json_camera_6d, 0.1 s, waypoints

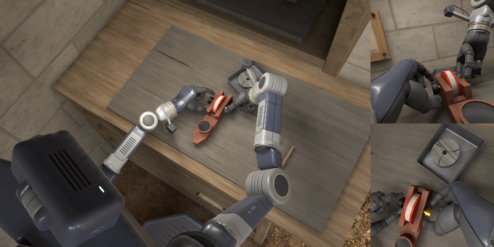R 159 -55 1241, -69 48 54, 46 -29 84, 21, tips 15 22 124, 15 73 125, 6 43 74, -10 40 65, -22 39 59. L 86 -84 1266, 85 8 53, -29 90 34, 23, tips 15 -20 124, 15 -73 126, 6 -44 74, -10 -40 66, -22 -39 59. Base. Camera 1165, -14 -43 -89
{"right": {"position": [0.159, -0.055, 1.241], "rotation": [-0.562, -0.827, 0.026, 0.461, -0.286, 0.840], "gripper": 0.021, "thumb": [0.015, 0.022, 0.124], "index": [0.015, 0.073, 0.125], "middle": [0.006, 0.043, 0.074], "ring": [-0.010, 0.040, 0.065], "little": [-0.022, 0.039, 0.059]}, "left": {"position": [0.086, -0.084, 1.266], "rotation": [0.445, 0.437, -0.781, -0.291, 0.896, 0.336], "gripper": 0.023, "thumb": [0.015, -0.020, 0.124], "index": [0.015, -0.073, 0.126], "middle": [0.006, -0.044, 0.074], "ring": [-0.010, -0.040, 0.066], "little": [-0.022, -0.039, 0.059]}, "base": [0.000, 0.000, 0.000]}

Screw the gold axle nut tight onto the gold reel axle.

{"right": {"position": [0.159, -0.053, 1.240], "rotation": [-0.594, -0.804, -0.033, 0.498, -0.400, 0.770], "gripper": 0.022, "thumb": [0.015, 0.021, 0.124], "index": [0.015, 0.073, 0.125], "middle": [0.006, 0.043, 0.074], "ring": [-0.010, 0.040, 0.065], "little": [-0.021, 0.039, 0.058]}, "left": {"position": [0.086, -0.085, 1.266], "rotation": [0.466, 0.375, -0.802, -0.353, 0.909, 0.220], "gripper": 0.023, "thumb": [0.015, -0.020, 0.124], "index": [0.015, -0.073, 0.126], "middle": [0.006, -0.043, 0.074], "ring": [-0.010, -0.041, 0.065], "little": [-0.022, -0.040, 0.059]}, "base": [0.000, 0.000, 0.000]}
